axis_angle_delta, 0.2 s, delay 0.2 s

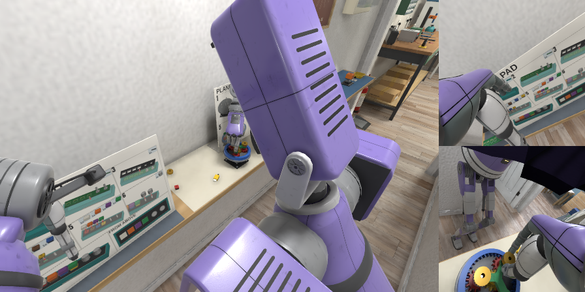R 445 -311 983, 0 0 -100, -49 87 0, 11, tips 15 28 124, 16 63 126, 7 45 63, -11 42 56. L 391 308 1173, 0 0 -100, -100 0 0, 96, tips 15 12 123, 21 -106 124, 4 -106 125, -13 -107 122. Base. Camera 33 302 1544, 50 -62 -61, -76 -65 3

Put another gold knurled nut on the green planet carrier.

right position: 0.0 0.0 -0.3; rotation: -0.53 -0.85 0.03 0.7; gripper: 0.0; thumb: 0.1 1.1 -0.3; index: 0.2 -1.2 -0.3; middle: 0.0 0.0 0.0; ring: 0.0 0.0 0.0
left position: 0.0 0.0 0.0
base: 0.0 0.0 0.0
